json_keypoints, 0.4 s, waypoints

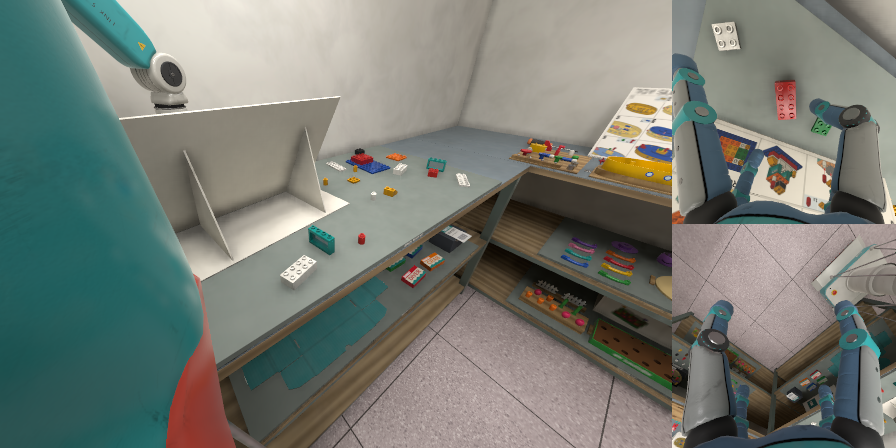R 456 -360 351, 0 0 -100, 1 100 0, 126, tips 0 -73 123, 72 0 123, 0 72 123, -72 0 123. L 181 713 108, -3 2 -100, 25 97 1, 74, tips 0 44 123, 97 0 108, 0 -44 123, -96 0 108. Base. Head 52 34. Camera 131 69 327, 51 65 -57, 78 -62 0
{"right": {"points": [456.0, -360.0, 471.1, 455.1, -433.4, 351.3, 456.4, -287.3, 350.9], "thumb": [0.0, -72.6, 123.2], "index": [72.4, 0.0, 123.3], "middle": [0.0, 72.5, 123.2], "ring": [-72.5, 0.0, 123.2]}, "left": {"points": [185.4, 710.2, 227.5, 193.4, 758.4, 108.2, 169.5, 667.2, 107.0], "thumb": [0.0, 43.9, 123.0], "index": [96.6, 0.0, 108.2], "middle": [0.0, -43.8, 123.1], "ring": [-96.4, 0.0, 108.5]}, "base": [0.0, 0.0, 0.000], "head": [0.901, 0.602]}

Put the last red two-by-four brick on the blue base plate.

{"right": {"thumb": [0.0, -72.5, 123.2], "index": [72.3, 0.0, 123.3], "middle": [0.0, 72.3, 123.3], "ring": [-72.3, 0.0, 123.3]}, "left": {"points": [191.4, 718.3, 205.5, 169.9, 763.5, 86.6, 187.9, 670.5, 85.7], "thumb": [0.0, 44.1, 123.0], "index": [96.1, 0.0, 108.8], "middle": [0.0, -44.1, 123.1], "ring": [-96.4, 0.0, 108.6]}, "head": [0.899, 0.602]}
